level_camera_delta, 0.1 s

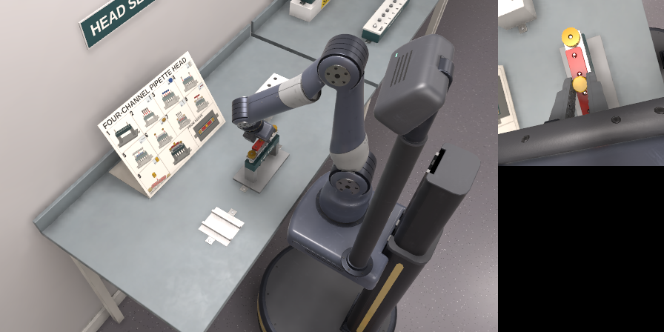R 49 1095 957, 25 89 38, 83 1 -56, 18. Base. Camera 1262, 0 79 61, 100 -1 0

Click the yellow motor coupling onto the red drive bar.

R501508500498500501482 B500500500
